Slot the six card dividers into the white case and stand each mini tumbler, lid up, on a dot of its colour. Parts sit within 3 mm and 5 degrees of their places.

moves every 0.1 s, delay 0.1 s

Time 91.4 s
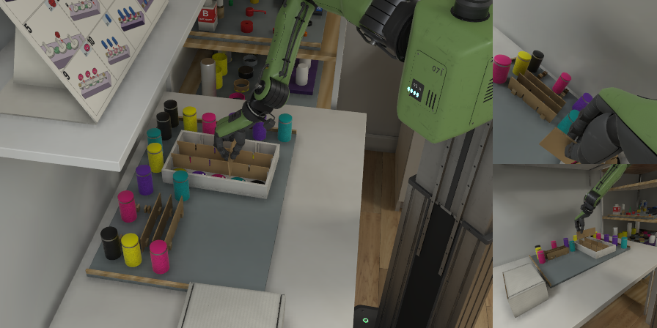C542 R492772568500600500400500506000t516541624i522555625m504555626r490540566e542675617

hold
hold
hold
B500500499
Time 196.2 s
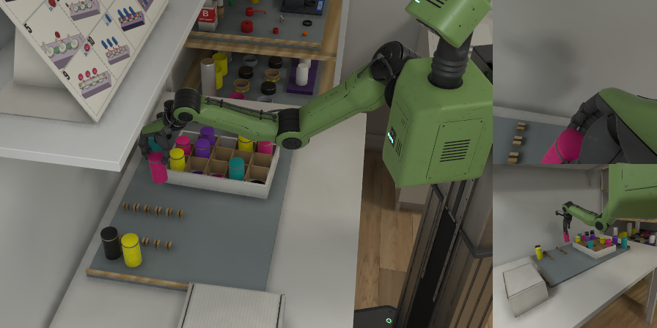C542 R446782581497600491422504563037t515518625i524571626m506570625r490542556e536758577

R556495526502518500500
R557493522503517500500
R557493517503516501500
R552495513503513501500
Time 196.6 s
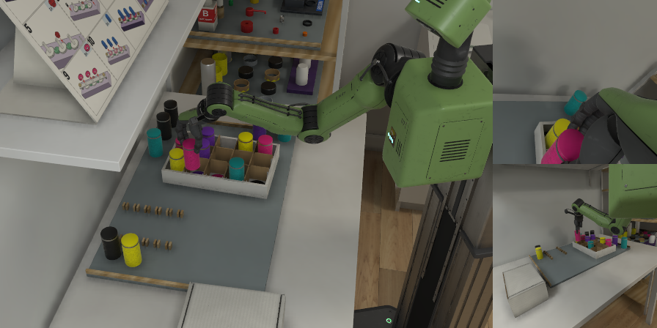C542 R466780589495600495438501578037t515518625i524570625m506570625r489543556e548762588

R540503508502509501500
R525511504501505500500
R511510502
hold
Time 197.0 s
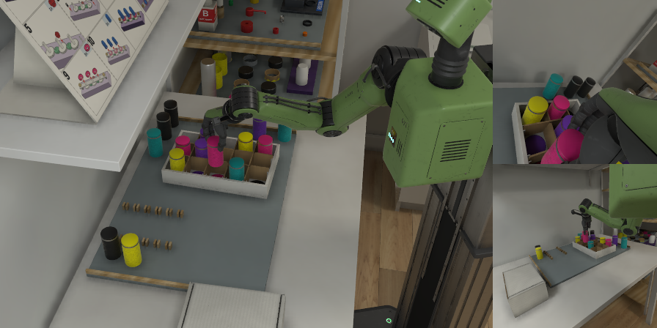C542 R481782592493600498447498585037t515518625i524570625m506570625r489543556e562764597

hold
hold
R501510499500498501500
R500522499499497502500
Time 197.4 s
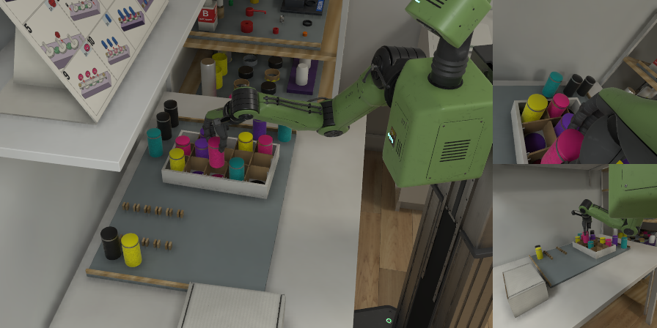C542 R481783592492600498446498584037t515518625i524570625m506570625r489543556e563764597

R500530500498496501500
R500531500498496500500
R500527501499497500500
R500520501499498500500
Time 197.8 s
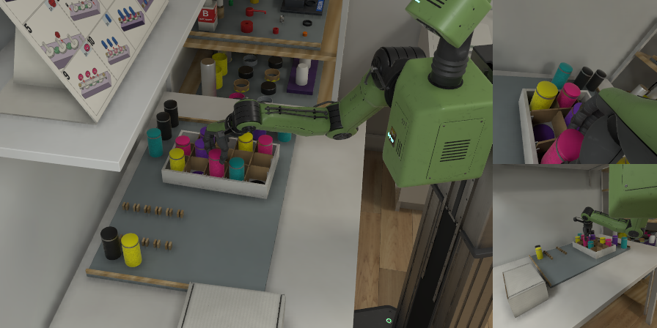C542 R481796593492600495442499582037t515518625i524570625m506570625r489543556e569766596

R500510500
hold
hold
hold
Rt501507499i499496499m500497499
